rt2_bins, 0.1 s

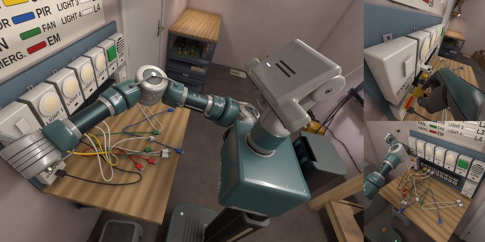R 646 66 247, 47 -1 -88, 7 -100 5, 8, tips 15 30 124, 16 62 126, 6 45 62, -10 43 56, -22 42 51. Base. Camera 253 312 738, 3 -71 -71, -97 -19 15

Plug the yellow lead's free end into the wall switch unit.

0 130 128 129 127 128 125 255 128 128 128 128 128 128 128 128 128 128 128 128 128 128 128 128 128 128
